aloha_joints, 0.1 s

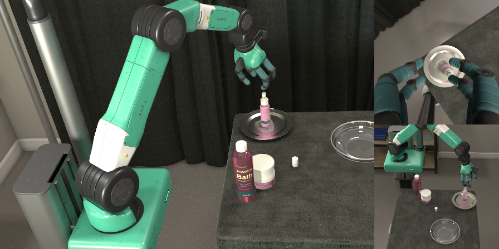R joints -58 35 82 0 45 89, 389 524 163, 16 27 -95, 85 -53 0, 44, tips 18 -30 146, 18 30 146, -18 30 147, -18 -30 147. Torso joints 901. Camera 521 -832 1001, -22 78 -58, 97 17 -15
[-1.007, 0.617, 1.427, 0.009, 0.780, 1.560, 0.35, 0.018, -0.030, 0.146, 0.018, 0.030, 0.146, -0.018, 0.030, 0.147, -0.018, -0.030, 0.147, 0.901]

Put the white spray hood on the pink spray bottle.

[-0.980, 0.593, 1.459, 0.008, 0.773, 1.561, 0.28, 0.018, -0.027, 0.146, 0.018, 0.027, 0.146, -0.018, 0.027, 0.147, -0.018, -0.026, 0.147, 0.901]
